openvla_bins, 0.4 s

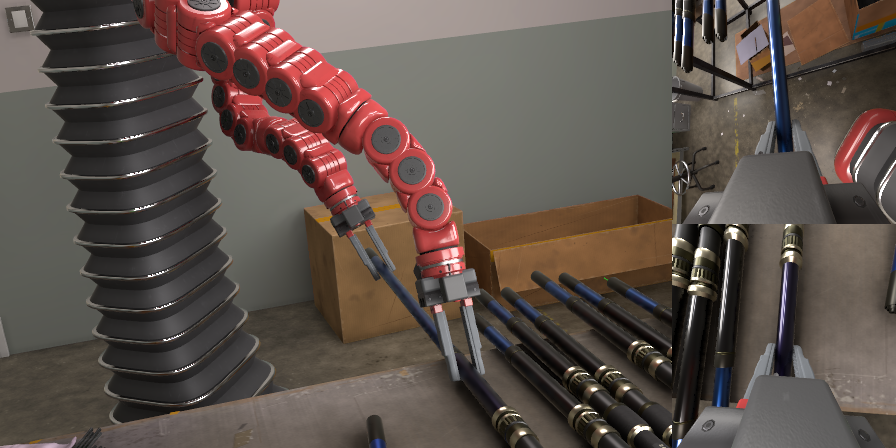R 184 206 1132, 21 97 -11, -97 19 -16, 25. L 91 90 1550, 50 86 -12, -87 50 -5, 22. Camera 575, -10 -95 -30

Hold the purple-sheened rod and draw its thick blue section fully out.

128 128 128 128 128 128 0 126 125 138 128 128 128 0
